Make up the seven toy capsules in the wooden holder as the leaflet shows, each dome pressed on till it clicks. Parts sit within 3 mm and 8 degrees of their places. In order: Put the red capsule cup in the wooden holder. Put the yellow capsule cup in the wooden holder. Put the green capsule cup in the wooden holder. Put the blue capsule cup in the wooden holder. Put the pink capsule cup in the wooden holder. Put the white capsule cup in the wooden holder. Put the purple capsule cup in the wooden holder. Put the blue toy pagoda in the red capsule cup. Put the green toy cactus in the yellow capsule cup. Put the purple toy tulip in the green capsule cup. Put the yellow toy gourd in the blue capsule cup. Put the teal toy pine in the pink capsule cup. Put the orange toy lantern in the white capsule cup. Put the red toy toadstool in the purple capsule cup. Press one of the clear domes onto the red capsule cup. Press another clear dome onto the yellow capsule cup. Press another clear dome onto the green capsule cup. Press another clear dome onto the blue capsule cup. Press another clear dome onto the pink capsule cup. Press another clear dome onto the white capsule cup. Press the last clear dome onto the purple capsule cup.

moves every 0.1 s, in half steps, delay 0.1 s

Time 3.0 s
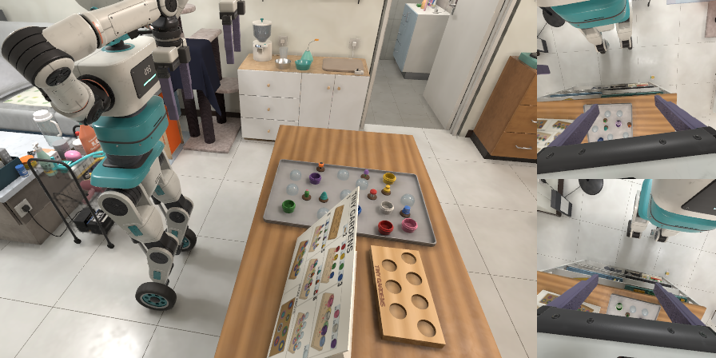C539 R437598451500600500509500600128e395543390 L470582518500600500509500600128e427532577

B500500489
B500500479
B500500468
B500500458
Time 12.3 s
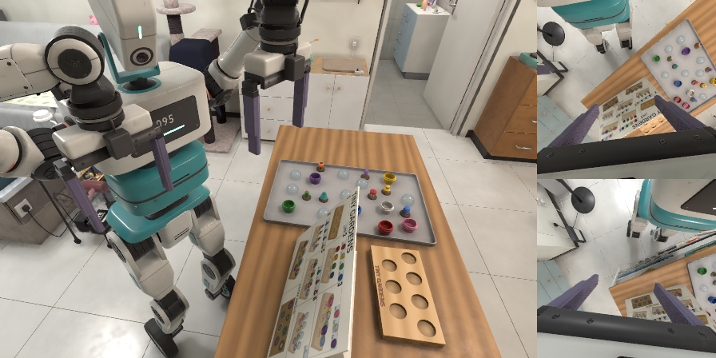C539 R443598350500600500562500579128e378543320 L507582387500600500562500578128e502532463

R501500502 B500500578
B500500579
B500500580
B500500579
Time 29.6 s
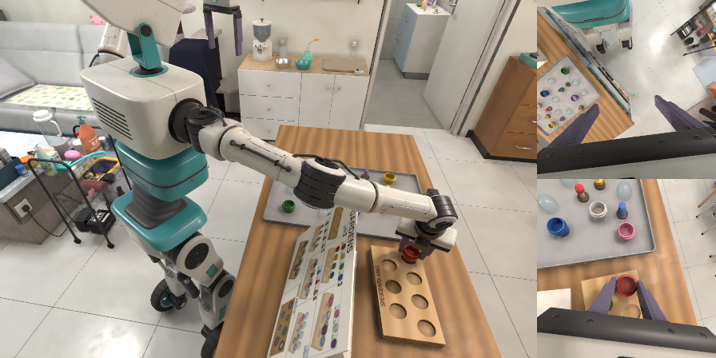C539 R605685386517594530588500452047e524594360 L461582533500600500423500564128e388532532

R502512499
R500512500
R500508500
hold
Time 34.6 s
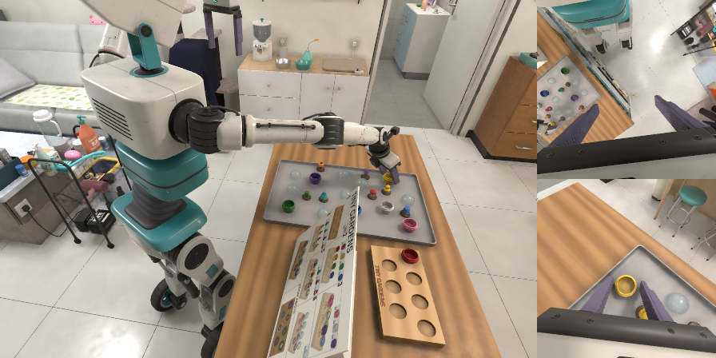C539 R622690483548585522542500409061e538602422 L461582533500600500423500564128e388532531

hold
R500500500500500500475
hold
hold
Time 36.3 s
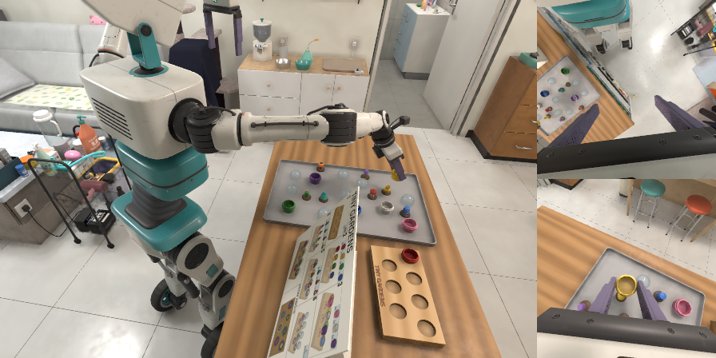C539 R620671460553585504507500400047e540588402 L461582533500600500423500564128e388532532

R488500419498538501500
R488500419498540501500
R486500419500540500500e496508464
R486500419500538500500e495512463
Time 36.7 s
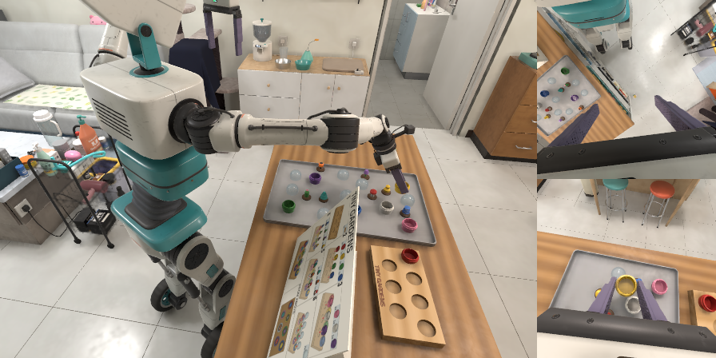C539 R617671442552585489478501403047e539588394 L461582533500600500423500564128e388532532

R487500418498538501500e494504473
R488500419498538501500
R487500420500538500500
R484500420500538500500
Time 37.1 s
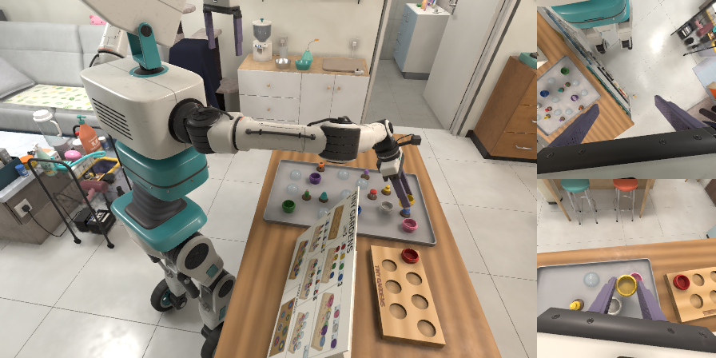C539 R614671425546585474451501413047e538589387 L461582534500600500423500564128e388532532

R484500420498538501500
R485500422498540501500
R485500422499540498500
R484500420499538498500
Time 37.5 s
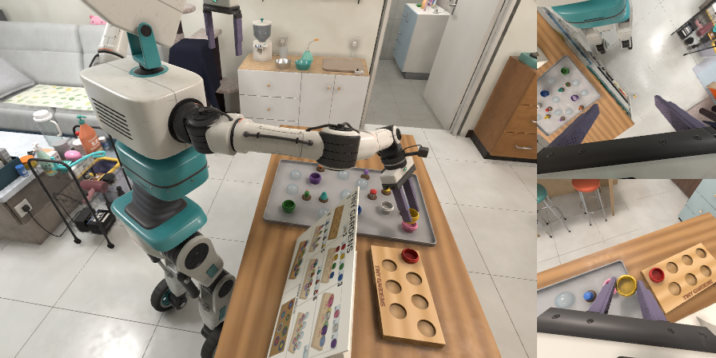C539 R611671407537585462427500431047e536590382 L461582534500600500423500564128e388532532

R484500420500538500500
R483500423498538501500
R483500423498538501500
R483500423500538500500
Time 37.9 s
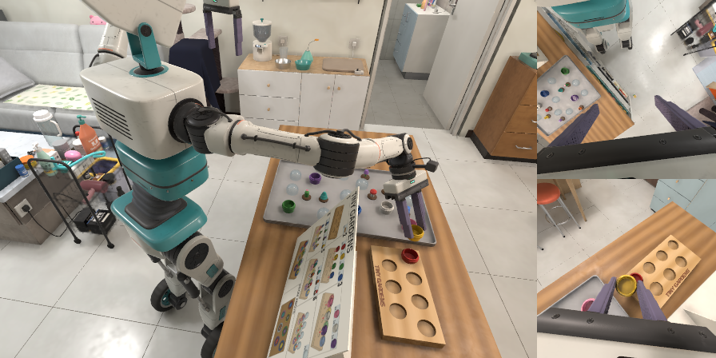C539 R607671390524585452411500455047e534591378 L461582533500600500423500564128e388532532

R483500423500538500500
R483500423500538500500
R485508429500536500500
R485518436498532501500
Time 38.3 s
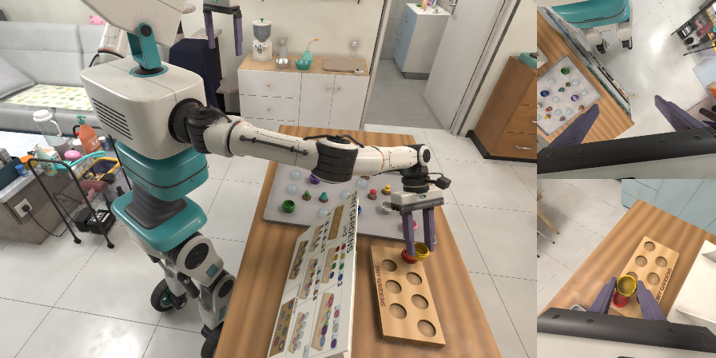C539 R604672373510585448402500482047e533592375 L461582533500600500423500564128e388532532

R489528457498522501500
R495532482499510498500e506502513 Le502500499
R500522496
hold
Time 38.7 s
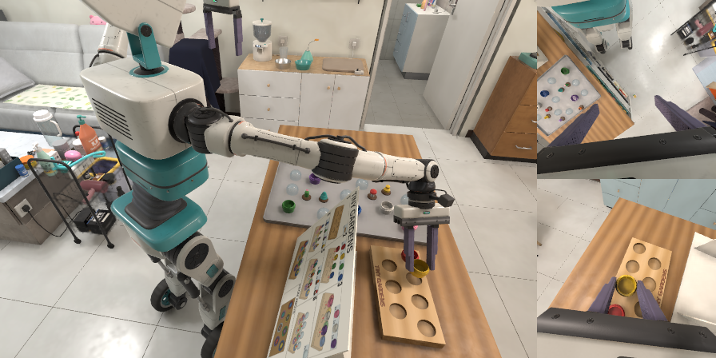C539 R602678367504584447400500493047e534593378 L461582534500600500423500564128e388532531

hold
R500500500
hold
hold
R500514500
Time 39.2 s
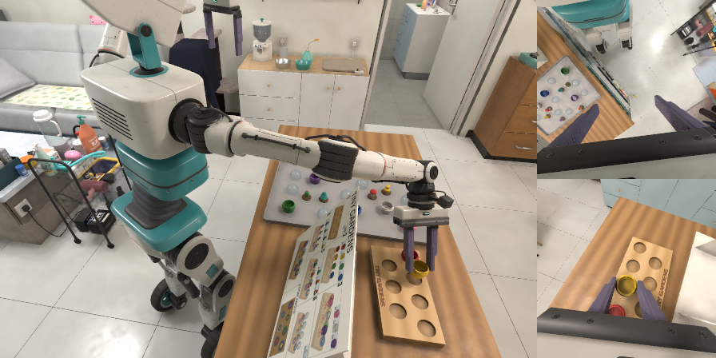C539 R602678367504585447400500493047e534593377 L461582533500600500423500564128e388532531

R500526500
R500530500
R500528500
R500522500
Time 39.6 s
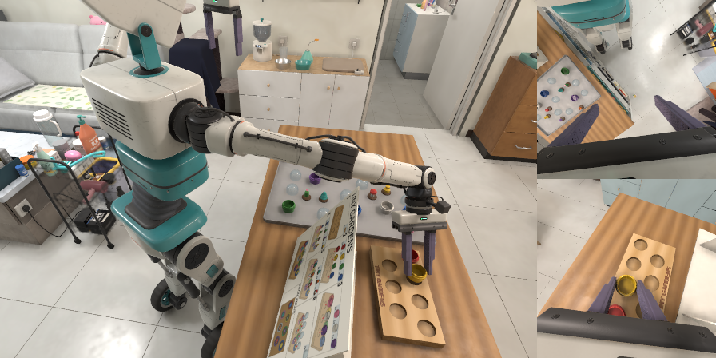C539 R602684367504584447400500493047e535595380 L461582533500600500423500564128e388532531

R500516500
R500512500
R501512502
hold
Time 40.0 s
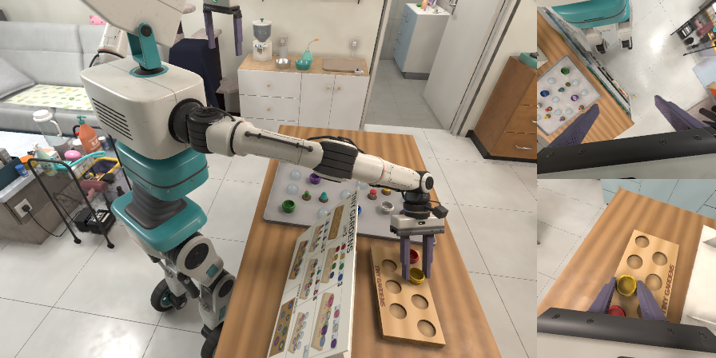C539 R602687367504585447400500493047e536596381 L461582533500600500423500564128e388532531

R500502500501500502500
hold
hold
R500502500500500500514
hold
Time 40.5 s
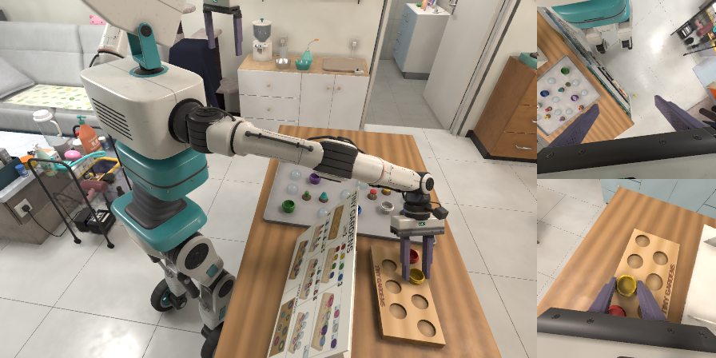C539 R602687367504585447400500493047e536596382 L461582533500600500423500564128e388532531

hold
hold
hold
R500498500
hold
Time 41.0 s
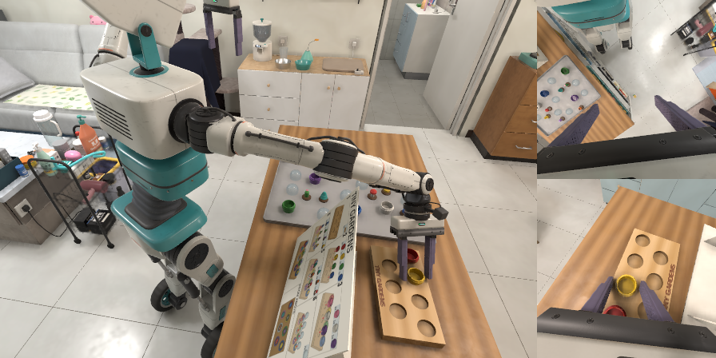C539 R602688367504585447400500493061e536597382 L461582533500600500423500564128e388532531

hold
hold
R500484500
R500466504
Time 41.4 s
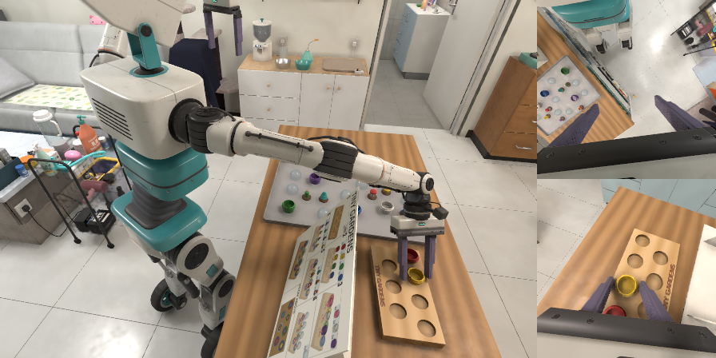C539 R602686367504585447400500493061e536596381 L461582533500600500423500564128e388532531

R500450522502498499500
R499442546503494501500
R496456574506488501500
R495478596507486503500
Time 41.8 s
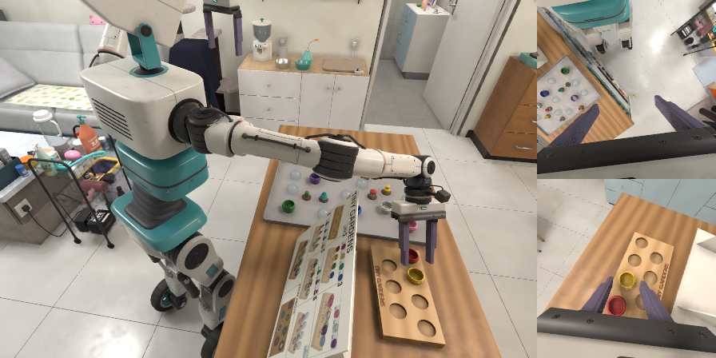C539 R602675377507586450401500488061e535592378 L461582533500600500423500564128e388532531

R492494605507484503500
R484500608508482502500
R477502605510482501500
R472502604511482502500e507492522
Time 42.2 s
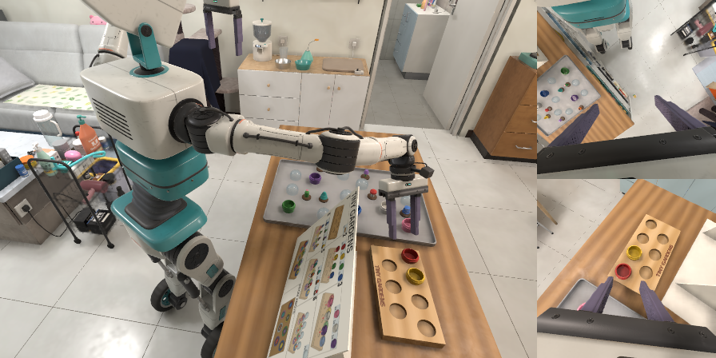C539 R599675400512589456403500475061e536591383 L461582533500600500423500564128e388532531

R464502602510480505500e506490520
R456502598510480505500e504488517
R445502592510478505500e502496506
R436502585510478505500e500500500
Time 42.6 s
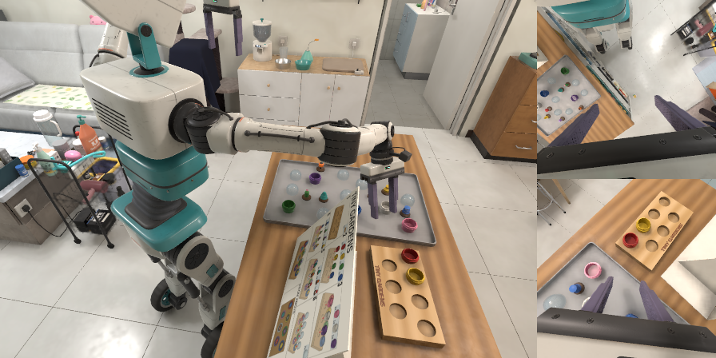C539 R589675422515592465409500460061e537589386 L461582534500600500423500564128e388532531

R425502575510478505500e499494498
R418502568512478507500
R411500558510478508500
R406502546510478508500
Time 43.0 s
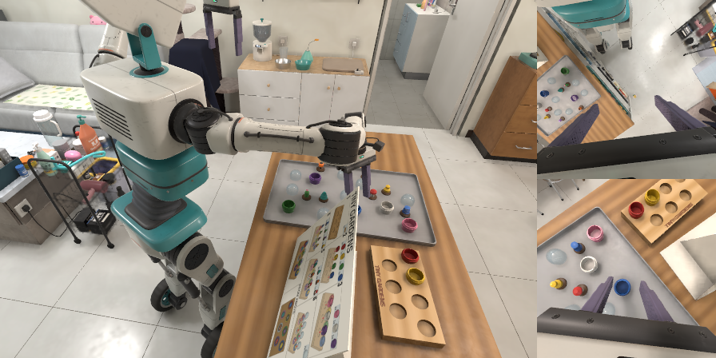C539 R571675437517595475417500444061e537588385 L461582534500600500423500564128e388532531

R401502535510480508500
R398502526508480509500
R395502518507482507500
R393502512507482507500
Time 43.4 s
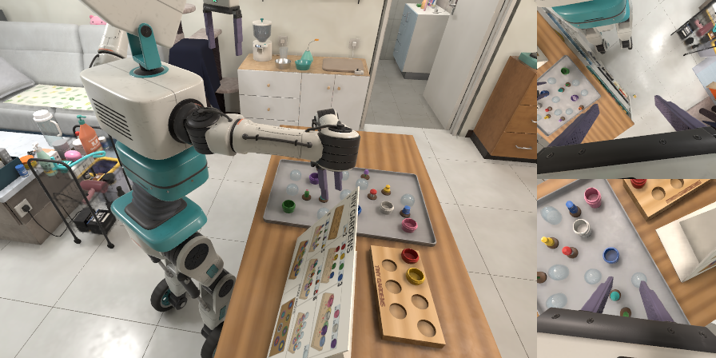C539 R549675443516597484426501432061e536589381 L461582533500600500423500564128e388532531

R392500503505482508500e495498484
R396502498505484508500e496500491
R404512495505486508500e497504492
R416524492504488507500e501506497
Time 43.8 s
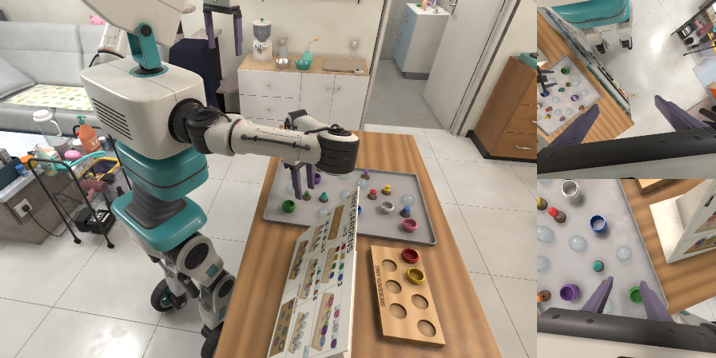C539 R526676443513599490436501423061e535590379 L461582533500600500423500564128e388532531

R446530494
R476532496500498504500
R492522498
hold
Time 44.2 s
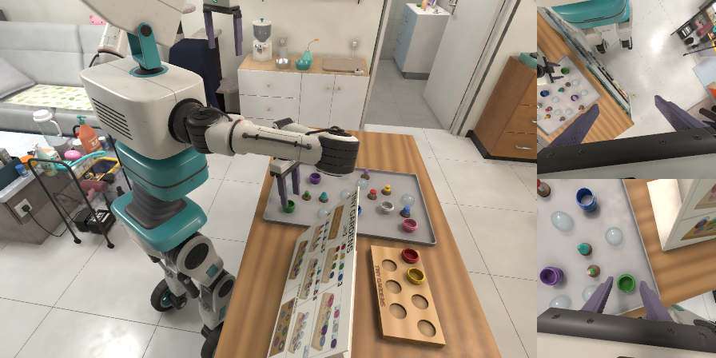C539 R519682442511599491438500422061e536591381 L461582534500600500423500564128e388532531

hold
hold
hold
R498502504
R494506506
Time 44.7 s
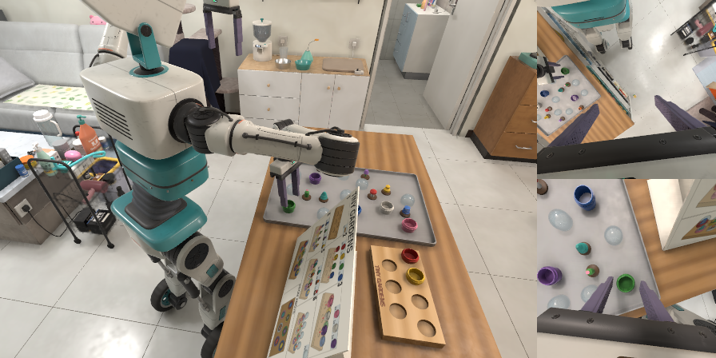C539 R518682442510599492438500422061e536591381 L461582533500600500423500564128e388532531

R494514506
R498520501
R499530498
R500534500
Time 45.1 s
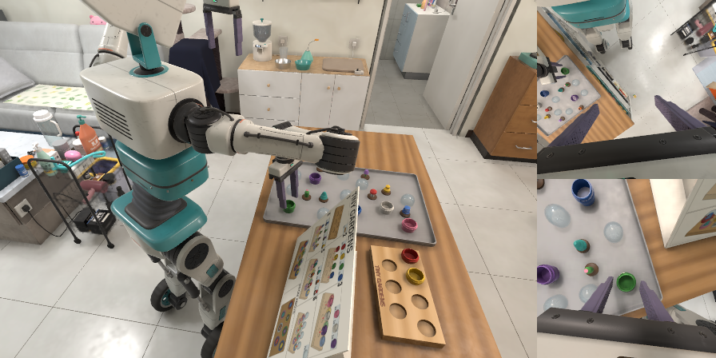C539 R518687443511599491438500422061e537593383 L461582533500600500423500564128e388532531

R500528500
R500518500
hold
R500502500
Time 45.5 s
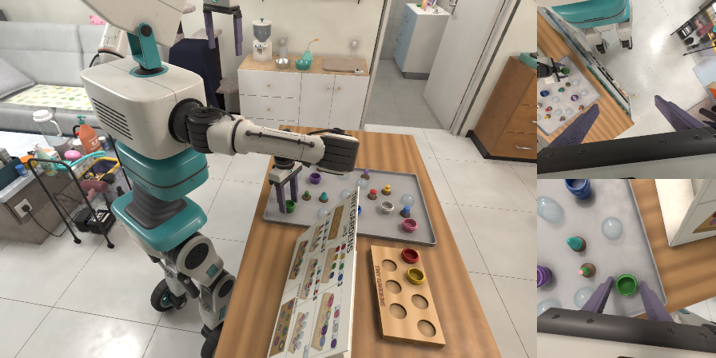C539 R518691443510599491438500422061e537594385 L461582533500600500423500564128e388532531

R500500500500498500475
hold
hold
hold
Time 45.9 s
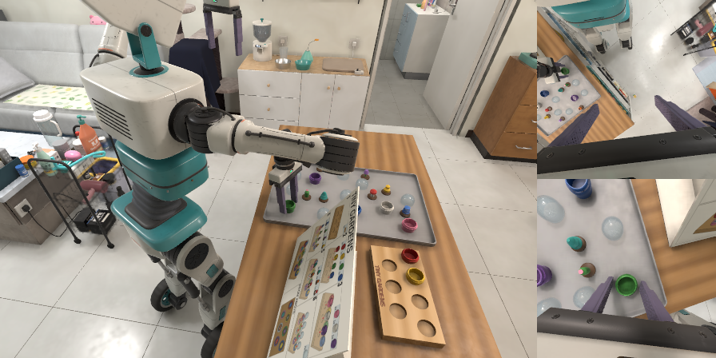C539 R518691443511599491439500421061e537594385 L461582533500600500423500564128e388532531

hold
hold
hold
hold
R500484500
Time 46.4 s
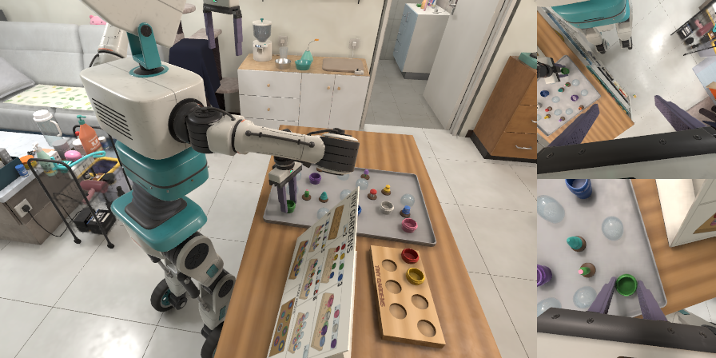C539 R518691443511599491439500421047e537594385 L461582533500600500423500564128e388532531

R500462500
R507436500
R519422500500502500500
R550434496500504500500
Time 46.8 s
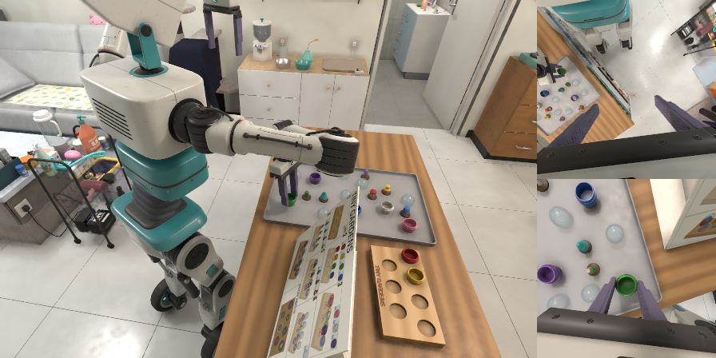C539 R520679443511599492438500421047e535591379 L461582533500600500423500564128e388532531

R583456492497506499500
R601478487497508499500
R606492484500510500500
R607498478502510499500
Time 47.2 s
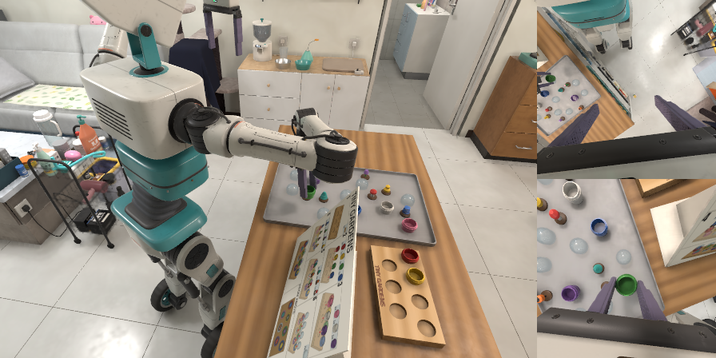C539 R540672440509599491434499425047e532591373 L461582534500600500423500564128e388532531

R606500472501508497500e492498488
R603500464501508497500e493496493
R602500458499510498500
R596502450499510498500
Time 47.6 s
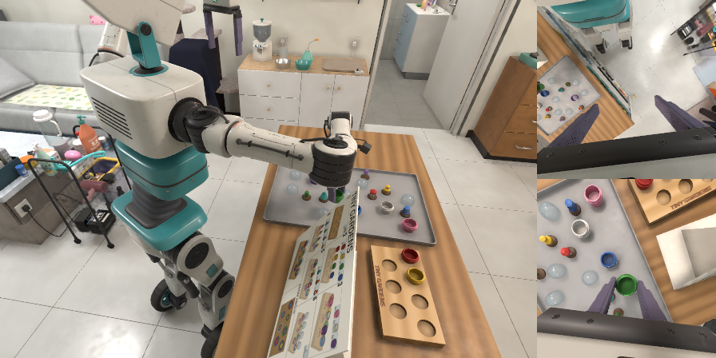C539 R563672433508599490429499430047e531590371 L461582533500600500423500564128e388532532

R592500443501510497500
R586500435501510497500
R582500428499510498500
R574500419499512498500
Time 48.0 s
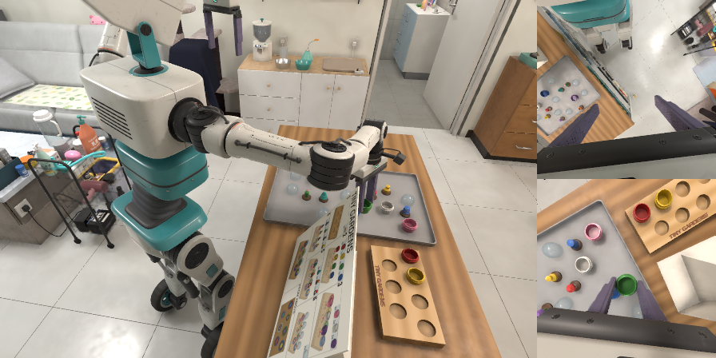C539 R582672419508599490424499436047e530591369 L461582533500600500423500564128e388532532

R564500411499512498500
R555500405499510498500
R547500403499510498500
R536500398499510498500
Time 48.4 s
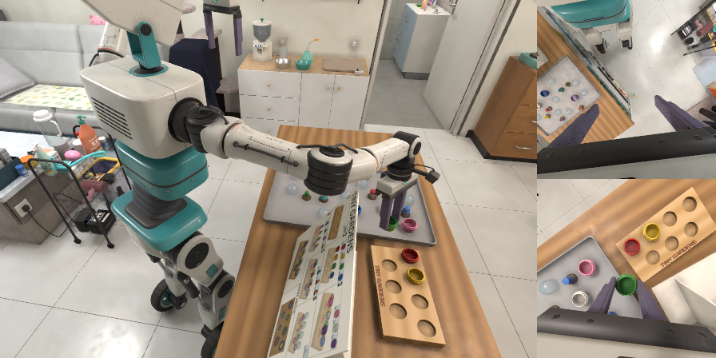C539 R594672399507599489418499442047e528592365 L461582533500600500423500564128e388532532

R531500397499510498500
R523500395499510498500
R516500392499508498500
R509498389499508498500e481510474
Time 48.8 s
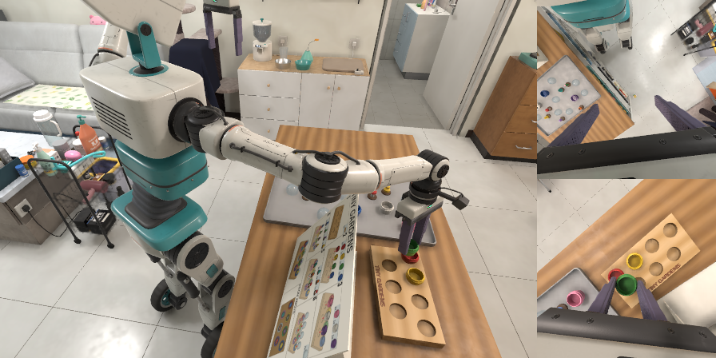C539 R600672376507599489415500448047e524592360 L461582533500600500423500564128e388532532

R504500392499508498500e484510479
R501510402499508498500e489508486
R497520414500508500500e494504494
R496528443
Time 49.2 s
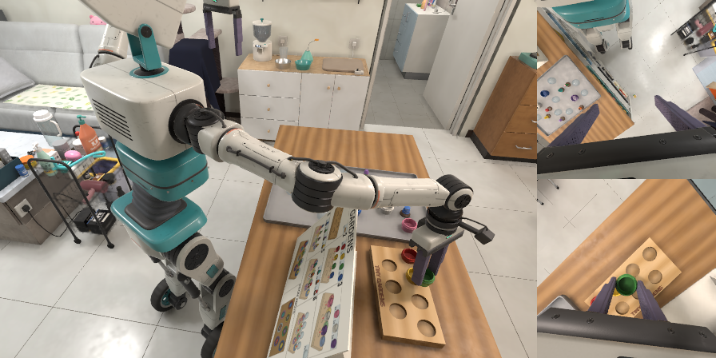C539 R600674354506599489412500453047e522594357 L461582533500600500423500564128e388533531

R500532474497502499500
R500520493
R499506498
hold
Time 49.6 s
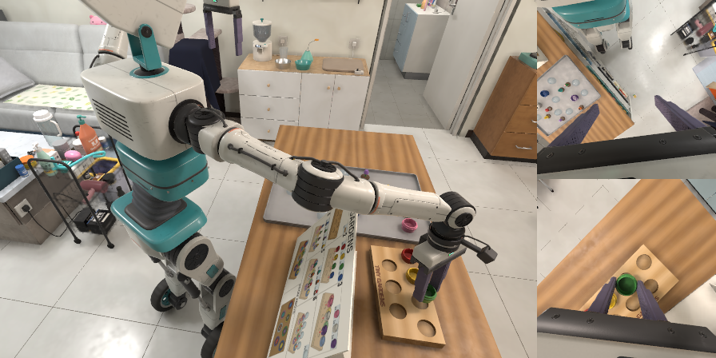C539 R600679350506599487411500454047e522594358 L461582534500600500423500564128e388533531

R500500500
hold
hold
R501514502
R501528502
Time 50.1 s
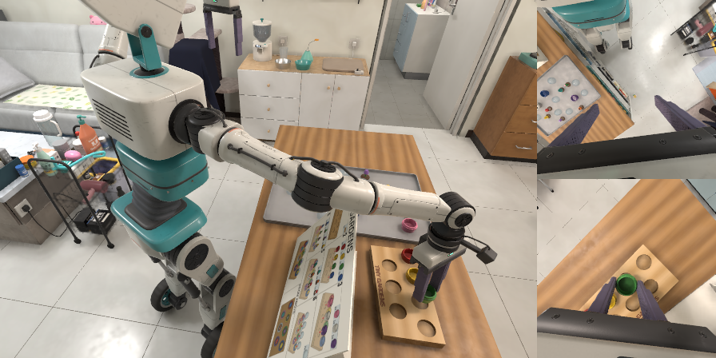C539 R600680350506599487411500454047e523594358 L461582533500600500423500564128e388533531

R500530500
R502526499
R500520500
R500516500
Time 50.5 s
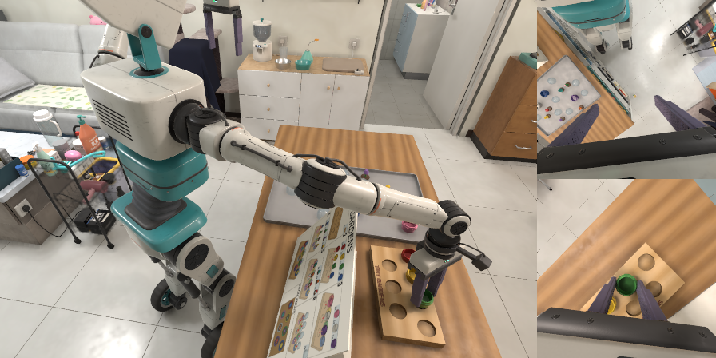C539 R600686350506599487411500454047e524595360 L461582533500600500423500564128e388533531

R500514500
R500512500
hold
R500502500
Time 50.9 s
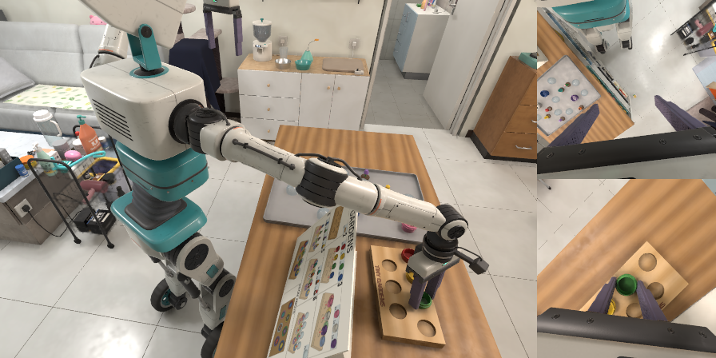C539 R600688350506599488411500454047e525595361 L461582533500600500423500564128e388533531

hold
hold
R500502500500500500513
hold
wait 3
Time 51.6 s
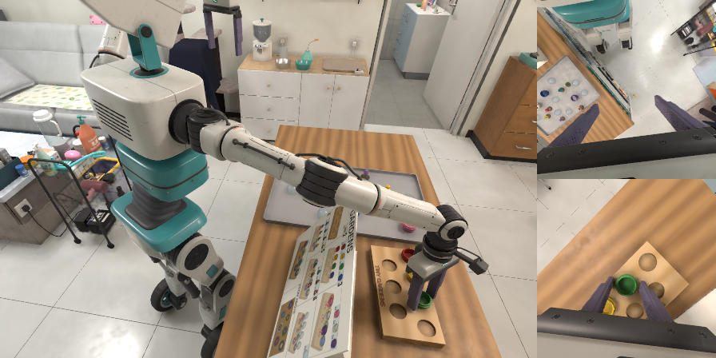C539 R600688350506599487411500454060e525595362 L461582533500600500423500564128e388533531

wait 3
R500482500
R501464502
R506448520
R513440542
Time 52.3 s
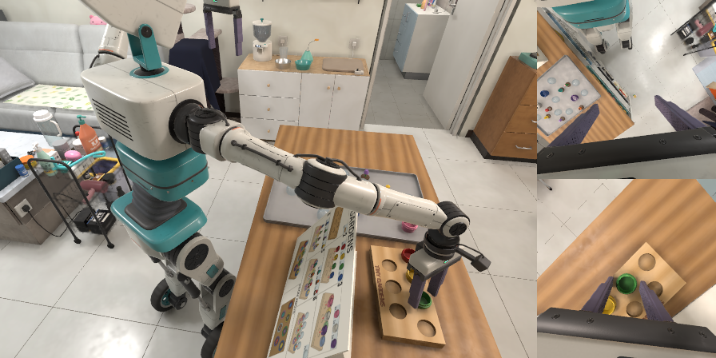C539 R600683351506599488411500454060e524594359 L461582533500600500423500564128e388533531

R518456569497500499500
R521480591
R517494603497502499500
R511500605496502498500
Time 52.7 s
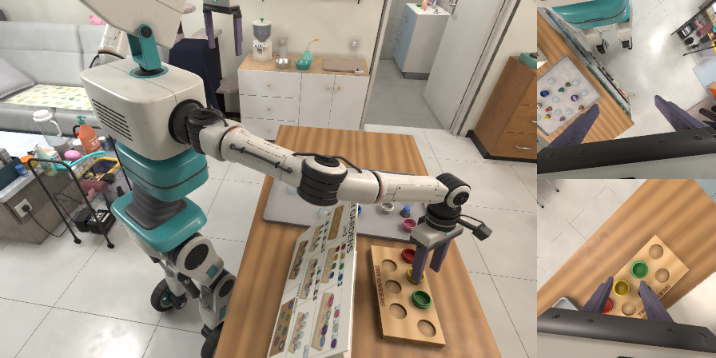C539 R604675367507599486411500454060e527594364 L461582533500600500423500564128e388533531

R502500606
R495500606497500499500
R486500604497502499500
R481500603497502499500e519492533
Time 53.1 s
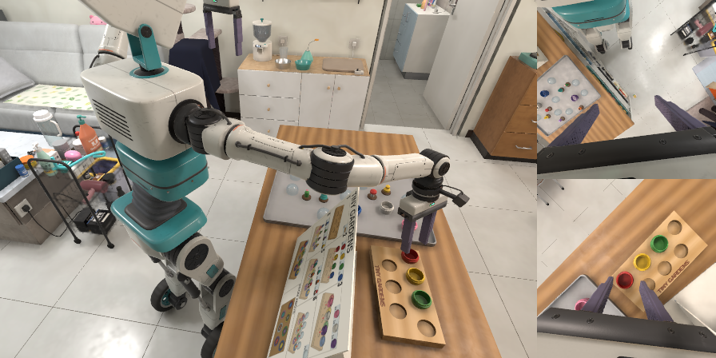C539 R604675391508598484411500455060e532593372 L461582533500600500423500564128e388533531

R470500601497502499500e517492530
R460500597497502499500e516494528
R453500593497500499500e512496526
R447500591497500499500e508496528
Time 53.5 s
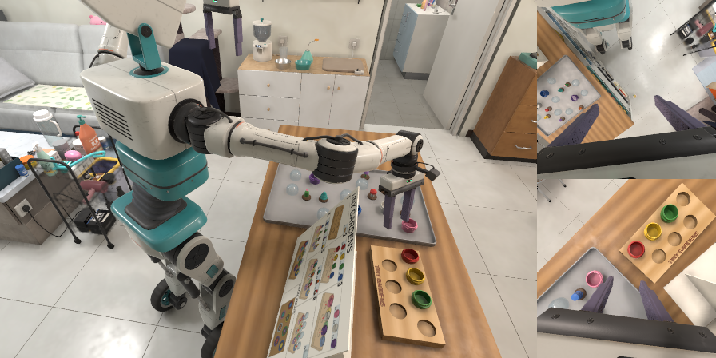C539 R596675413509598481410500457060e535592378 L461582533500600500423500564128e388532531

R441500586497502499500e508496528
R435502580497502499500e508496528
R437510572e508496528
R443520559500500500500
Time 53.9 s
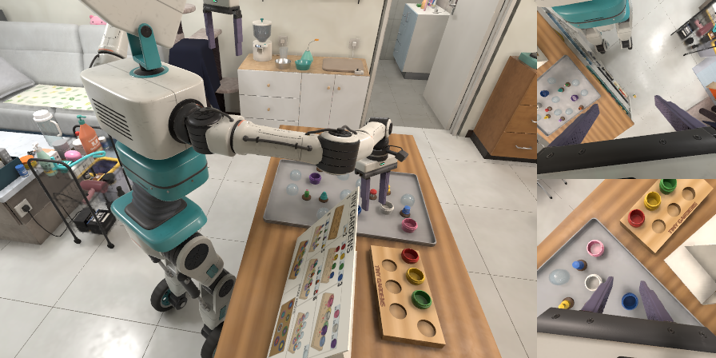C539 R583675431510597479410500457060e537591385 L461582534500600500423500564128e388533531

R463528536
R484532515
R495522503
R498508501500500500500
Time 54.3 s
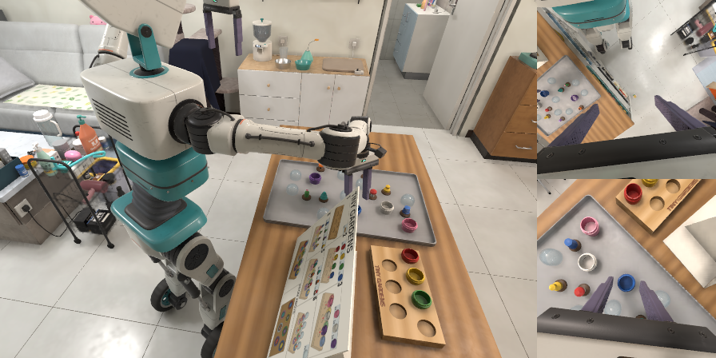C539 R576681437510597478410500457060e538592388 L461582533500600500423500564128e388532531

R500500500
hold
hold
R500512500
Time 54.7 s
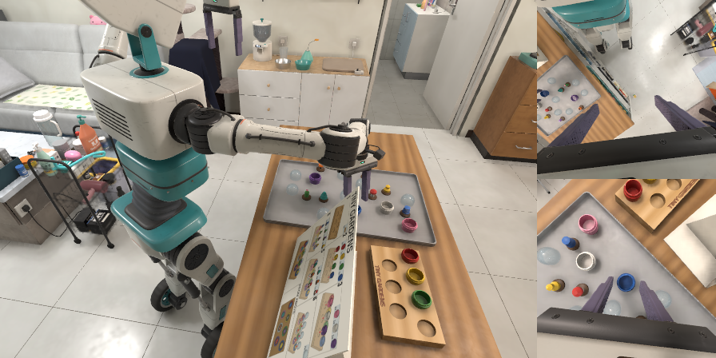C539 R576682437510597478410500457060e538592388 L461582533500600500423500564128e388532531

R502526499
R501534497
R499536498
R500528500
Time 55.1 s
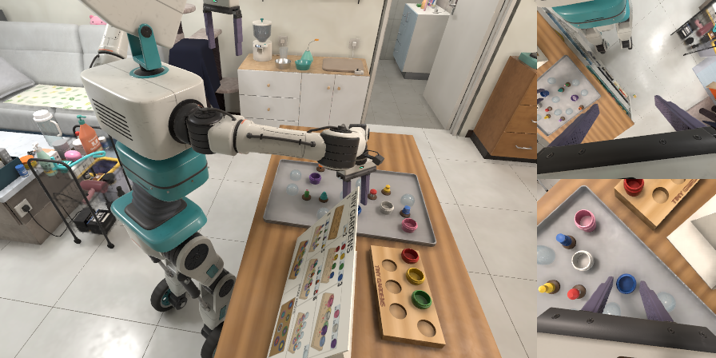C539 R576688437510597478410500457060e538594389 L461582533500600500423500564128e388532531

R500518500
R501508502
hold
R500500500
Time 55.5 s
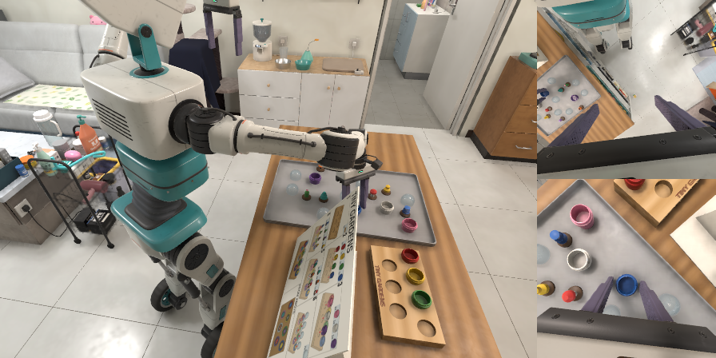C539 R576691437510597478410500457060e538595390 L461582533500600500423500564128e388532531

R500500500500500500475
R500500500
hold
hold
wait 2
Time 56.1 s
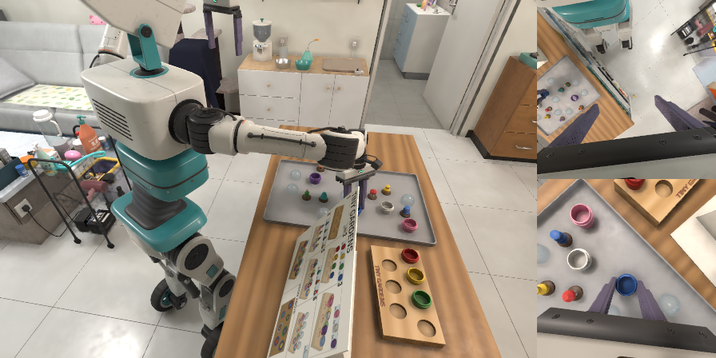C539 R576691437510597478410500457046e538595390 L461582533500600500423500564128e388532531

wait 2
R500482500
R502460499
R504434495
R512418485
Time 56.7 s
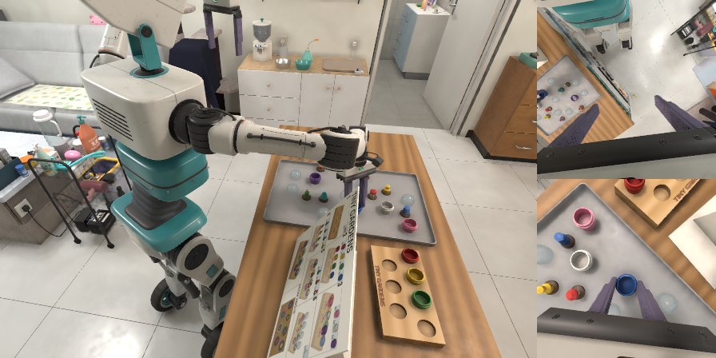C539 R576685437511597478410500457046e538593387 L461582533500600500423500564128e388533531

R532432458498502501500
R551458429
R562482412500502500500
R560496404500502500500
